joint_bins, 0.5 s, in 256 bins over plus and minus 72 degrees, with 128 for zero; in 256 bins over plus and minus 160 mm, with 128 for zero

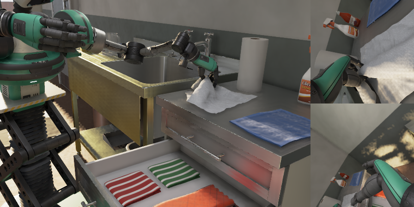R joints 42 42 -4 139 -126 66 -70, 480 -100 591, 32 94 -12, 94 -33 -10, 96, tips 15 -12 123, 21 106 124, 4 106 125, -13 107 122, -28 104 102. L joints 46 62 -24 98 24 -90 29, 548 514 333, -15 43 -89, -90 -43 -6, 0, tips 20 -45 123, 25 -74 129, 4 -45 116, -10 -42 110, -27 -58 111. Torso joints 200. Camera 1075 -545 651, -57 75 -34, 79 61 1

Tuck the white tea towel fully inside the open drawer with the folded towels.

126 137 121 123 129 118 131 255 128 128 128 128 128 128 128 128 128 128 128 128 128 128 128 125 119 131 121 121 128 122 0 128 128 128 128 128 128 128 128 128 128 128 128 129 130 127 164
